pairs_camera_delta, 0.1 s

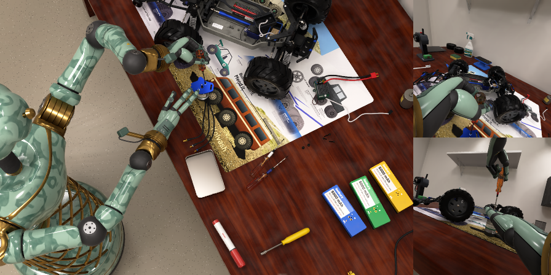R -98 -81 1822, 3 -43 90, 75 -59 -30, 25, tips 46 87 63, 22 120 81, 4 129 85. L -2 -193 1664, 82 39 43, -15 86 -49, 0, tips 13 -35 103, 15 -41 103, 6 -39 51. Camera 2443, -2 -36 -93

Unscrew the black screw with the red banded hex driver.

R: position x=+0 y=+0 z=+1 rotation rx=-0.1 ry=-0.3 rz=+0.1 grip=-2 thumb thumb_x=+0 thumb_y=+0 thumb_z=+0 index index_x=+0 index_y=+0 index_z=+0 middle middle_x=-2 middle_y=-4 middle_z=+4 | L: position x=+2 y=+0 z=+4 rotation rx=-0.2 ry=-3.5 rz=-8.8 thumb thumb_x=+4 thumb_y=-31 thumb_z=-19 index index_x=+4 index_y=+24 index_z=-16 middle middle_x=+0 middle_y=+1 middle_z=+1
